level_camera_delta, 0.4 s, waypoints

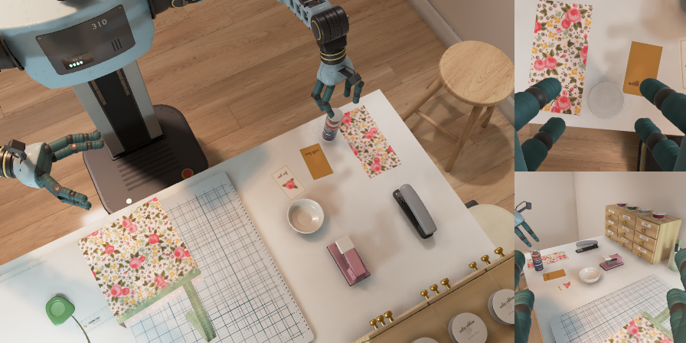R -321 872 383, 99 11 -6, -6 -1 -100, 112, tips 19 -66 131, 19 66 131, -19 66 131, -19 -66 131. L 215 1062 657, 22 91 -35, -85 0 -53, 60, tips 19 38 131, 19 -38 131, -19 -38 131, -19 38 131. Camera 1235, 1 92 40, 100 -1 0

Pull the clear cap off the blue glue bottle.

R500500500500500500500 L498509498504501502493t500495500i500505500m500505500r500495500
